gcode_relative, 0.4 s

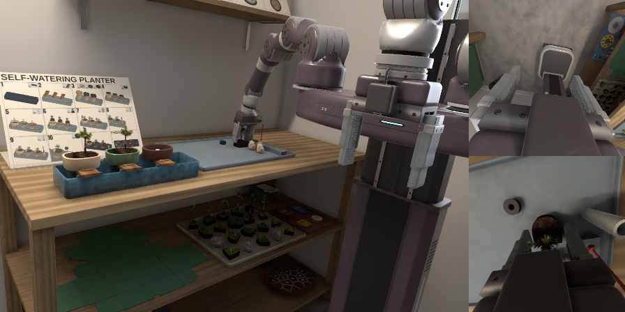R -169 -712 39, 0 -20 -98, -100 1 0, 61. L 377 167 252, 0 0 -100, 0 -100 0, 94. Base. Camera 850 383 380, -65 -71 -27, -76 65 10

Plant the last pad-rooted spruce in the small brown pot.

T1 G91 G1 X-0.4 Y0.2 Z0.7 A-0.4 B-0.1 C0.0 S55.0
